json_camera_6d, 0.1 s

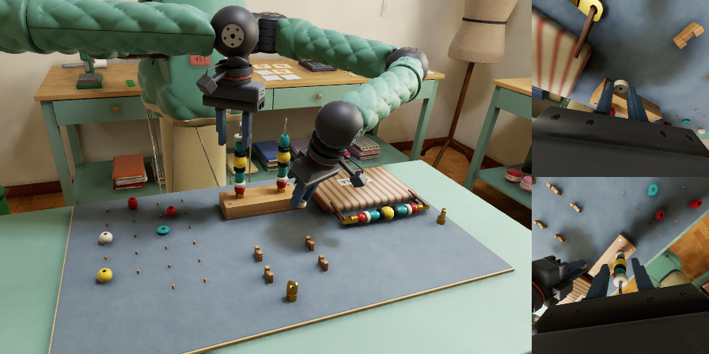R -65 -74 782, -4 88 48, -96 -17 23, 39. L 76 48 845, -28 69 67, -73 30 -61, 24. Camera 500, 4 -88 -48
{"right": {"position": [-0.065, -0.074, 0.782], "rotation": [-0.288, 0.447, -0.847, -0.957, -0.174, 0.234], "gripper": 0.039}, "left": {"position": [0.076, 0.048, 0.845], "rotation": [0.621, 0.659, -0.425, -0.734, 0.298, -0.610], "gripper": 0.024}}

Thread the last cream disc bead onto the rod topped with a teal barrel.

{"right": {"position": [-0.095, -0.048, 0.777], "rotation": [-0.330, 0.440, -0.835, -0.943, -0.193, 0.270], "gripper": 0.039}, "left": {"position": [0.077, 0.005, 0.821], "rotation": [0.621, 0.659, -0.425, -0.734, 0.297, -0.611], "gripper": 0.022}}
